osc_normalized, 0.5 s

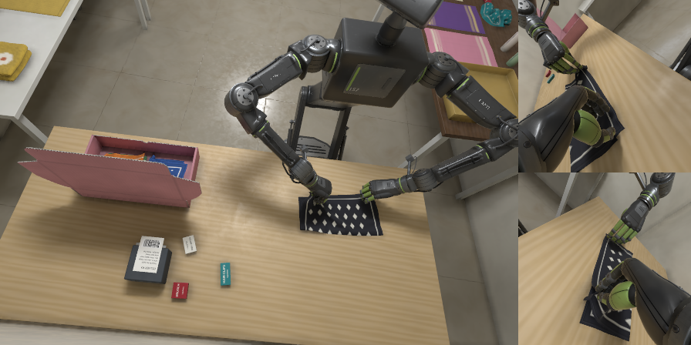R 417 -120 54, 8 1 -100, 1 100 1, 0, tips 14 39 125, 24 50 126, 4 52 126, -12 47 122, -28 49 109. L 388 113 35, 6 -1 -100, 2 100 -1, 31, tips 14 -23 124, 22 -70 125, 4 -69 125, -12 -70 122, -27 -71 109. Base. Camera 841 -415 1082, -43 6 -90, -7 99 10

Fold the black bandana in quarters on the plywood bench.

[0.000, 0.000, 0.000, 0.000, 0.000, 0.000, 1.00, 0.000, 0.000, 0.000, 0.000, 0.000, 0.000, 0.000, 0.000, 0.000, 0.000, 0.000, 0.000, 0.000, 0.000, 0.000, -0.024, -0.007, -0.090, 0.000, 0.000, 0.000, 0.40, 0.007, -0.004, -0.002, -0.006, 0.009, 0.001, 0.000, 0.000, 0.000, 0.000, 0.000, 0.000, 0.000, 0.000, 0.000, 0.000, 0.000, 0.000]
